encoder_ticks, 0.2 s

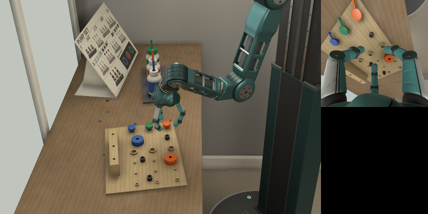R joints 5 11 112 -45 -111 -112, 424 -108 110, 5 -3 -100, 6 100 -2, 55, tips 0 -36 152, 31 18 152, -31 18 152. Torso joints 779. Base. Camera 1084 1072 1094, -40 -73 -56, -86 51 -5
2109,2173,3323,1537,785,773,55,0,-36,152,31,18,152,-31,18,152,779,0,0,2048

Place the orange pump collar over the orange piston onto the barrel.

2026,2197,3262,1541,773,823,56,0,-36,152,31,18,153,-31,18,152,779,0,0,2048
